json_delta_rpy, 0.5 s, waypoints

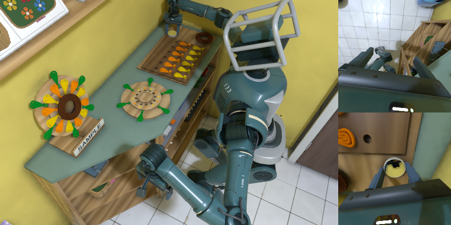R 476 -596 827, 1 0 -100, 100 5 1, 56. L 309 445 935, 0 -1 -100, 91 -40 0, 110. Base. Camera 192 827 1840, 12 -61 -78, -97 -23 3

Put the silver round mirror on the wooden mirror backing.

{"right": {"position": {"x": 0.3, "y": 7.0, "z": 27.0}, "grip": 0.41}, "base": {"forward": -0.1, "left": 0.0, "turn_left": 0.0}}
